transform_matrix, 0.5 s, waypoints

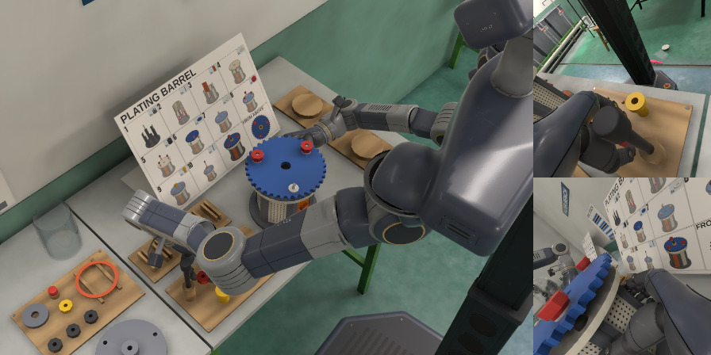R 457 -34 85, -39 91 -14, 92 39 0, 87, tips 15 -8 124, 21 94 126, 4 94 126, -13 94 122, -28 91 108. L 439 313 43, -8 10 -99, 75 66 1, 23, tips 15 -27 124, 24 -65 125, 6 -65 125, -10 -40 61, -21 -40 55. Base. Camera -102 819 1331, 37 -50 -78, -79 -61 2
right matrix: -0.055 0.920 -0.388 0.457 0.129 0.392 0.911 -0.034 0.990 0.000 -0.140 0.085; gripper: 0.087; thumb: 0.015 -0.008 0.124; index: 0.021 0.094 0.126; middle: 0.004 0.094 0.126; ring: -0.013 0.094 0.122; little: -0.028 0.091 0.108
left matrix: -0.660 0.747 -0.081 0.439 0.740 0.665 0.099 0.313 0.128 0.005 -0.992 0.043; gripper: 0.023; thumb: 0.015 -0.027 0.124; index: 0.024 -0.065 0.125; middle: 0.006 -0.065 0.125; ring: -0.010 -0.040 0.061; little: -0.021 -0.040 0.055
base: 0.000 0.000 0.000

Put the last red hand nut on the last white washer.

right matrix: -0.055 0.919 -0.391 0.456 0.129 0.395 0.910 -0.034 0.990 0.000 -0.140 0.085; gripper: 0.072; thumb: 0.014 0.021 0.126; index: 0.021 0.075 0.127; middle: 0.003 0.087 0.126; ring: -0.012 0.090 0.122; little: -0.028 0.092 0.109
left matrix: -0.819 0.572 -0.041 0.419 0.571 0.820 0.042 0.238 0.058 0.011 -0.998 0.126; gripper: 0.009; thumb: 0.016 -0.038 0.122; index: 0.023 -0.058 0.124; middle: 0.006 -0.059 0.123; ring: -0.010 -0.040 0.058; little: -0.021 -0.040 0.052
